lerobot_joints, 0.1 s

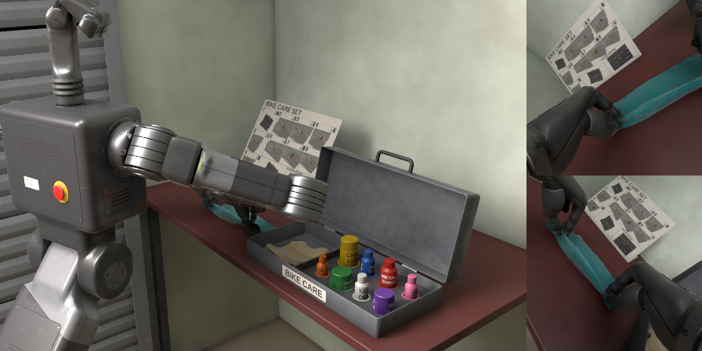R joints 60 50 -90 123 8 -67 83, 449 -145 46, 25 3 -97, 96 14 25, 0, tips 15 39 125, 25 50 126, 7 50 126, -10 43 56, -22 42 51. L joints 46 28 -66 106 10 -68 57, 509 37 46, 23 -6 -97, -94 25 -24, 0, tips 15 -38 125, 24 -48 125, 7 -49 125, -10 -43 56, -22 -42 51. Torso joints 304. Base. Camera -780 -1042 736, 77 53 -34, 56 -83 -2
{"right_j1.pos": 60.2, "right_j2.pos": 50.4, "right_j3.pos": -90.0, "right_j4.pos": 123.5, "right_j5.pos": 7.8, "right_j6.pos": -67.2, "right_j7.pos": 82.5, "right_grip.pos": 0, "right_thumb_x.pos": 14.8, "right_thumb_y.pos": 38.5, "right_thumb_z.pos": 125.1, "right_index_x.pos": 24.8, "right_index_y.pos": 49.9, "right_index_z.pos": 125.7, "right_middle_x.pos": 6.9, "right_middle_y.pos": 50.0, "right_middle_z.pos": 125.7, "right_ring_x.pos": -10.0, "right_ring_y.pos": 43.2, "right_ring_z.pos": 55.7, "right_little_x.pos": -21.8, "right_little_y.pos": 41.9, "right_little_z.pos": 51.2, "left_j1.pos": 46.2, "left_j2.pos": 27.7, "left_j3.pos": -66.0, "left_j4.pos": 105.9, "left_j5.pos": 10.3, "left_j6.pos": -67.6, "left_j7.pos": 56.9, "left_grip.pos": 0, "left_thumb_x.pos": 15.4, "left_thumb_y.pos": -37.8, "left_thumb_z.pos": 125.0, "left_index_x.pos": 23.8, "left_index_y.pos": -48.2, "left_index_z.pos": 125.1, "left_middle_x.pos": 6.9, "left_middle_y.pos": -48.8, "left_middle_z.pos": 125.5, "left_ring_x.pos": -10.1, "left_ring_y.pos": -42.6, "left_ring_z.pos": 55.7, "left_little_x.pos": -21.7, "left_little_y.pos": -41.5, "left_little_z.pos": 50.6, "t1.pos": 303.7, "forward.pos": 0.0, "left.pos": 0.0, "turn_left.pos": 0.0}

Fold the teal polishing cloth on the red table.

{"right_j1.pos": 59.7, "right_j2.pos": 50.4, "right_j3.pos": -90.2, "right_j4.pos": 123.5, "right_j5.pos": 7.1, "right_j6.pos": -67.2, "right_j7.pos": 82.7, "right_grip.pos": 0, "right_thumb_x.pos": 20.0, "right_thumb_y.pos": 76.2, "right_thumb_z.pos": 105.5, "right_index_x.pos": 17.6, "right_index_y.pos": 30.7, "right_index_z.pos": 116.3, "right_middle_x.pos": 3.9, "right_middle_y.pos": 32.5, "right_middle_z.pos": 114.9, "right_ring_x.pos": -10.2, "right_ring_y.pos": 43.5, "right_ring_z.pos": 55.5, "right_little_x.pos": -21.3, "right_little_y.pos": 41.7, "right_little_z.pos": 51.5, "left_j1.pos": 45.8, "left_j2.pos": 27.8, "left_j3.pos": -66.1, "left_j4.pos": 106.1, "left_j5.pos": 9.2, "left_j6.pos": -68.6, "left_j7.pos": 57.3, "left_grip.pos": 0, "left_thumb_x.pos": 20.1, "left_thumb_y.pos": -75.4, "left_thumb_z.pos": 105.4, "left_index_x.pos": 17.7, "left_index_y.pos": -30.4, "left_index_z.pos": 116.1, "left_middle_x.pos": 3.6, "left_middle_y.pos": -32.0, "left_middle_z.pos": 115.0, "left_ring_x.pos": -10.6, "left_ring_y.pos": -42.0, "left_ring_z.pos": 56.2, "left_little_x.pos": -21.0, "left_little_y.pos": -40.7, "left_little_z.pos": 51.4, "t1.pos": 303.8, "forward.pos": 0.0, "left.pos": 0.0, "turn_left.pos": 0.0}
